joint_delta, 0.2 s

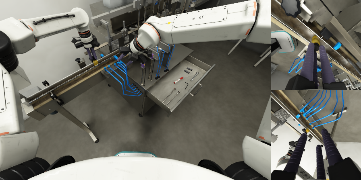R joints 126 27 60 107 98 39 -84, 610 75 1110, 33 52 -79, -44 -66 -62, 50. L joints 111 33 54 63 -36 -93 -33, 751 310 1011, 1 0 -100, 99 15 1, 19. Torso joints 766. Camera 123 1 1513, 57 1 -82, 2 -100 0

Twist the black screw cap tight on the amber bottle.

R496498502493504503493500 L456508546490464492308491
